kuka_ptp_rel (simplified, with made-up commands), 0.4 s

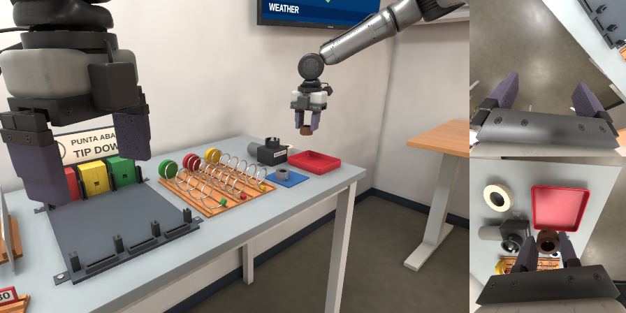R joints 34 97 -64 99 91 -60 -69, 327 -625 133, 1 0 -100, -96 29 -1, 38. L joints 79 28 -82 113 83 -96 84, 443 64 246, 0 0 -100, 0 -100 0, 94. Torso joints 387. Base. Camera 228 254 343, 34 -88 -34, -93 -35 -2

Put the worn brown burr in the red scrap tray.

R: PTP_REL {A1 -4.01, A2 -2.95, A3 -4.77, A4 -2.75, A5 -2.06, A6 8.04, A7 -7.08}
R: GRIP(27.3)
L: PTP_REL {A1 -0.05, A2 -0.08, A3 -0.03, A4 0.03, A5 -0.03, A6 0.04, A7 0.12}
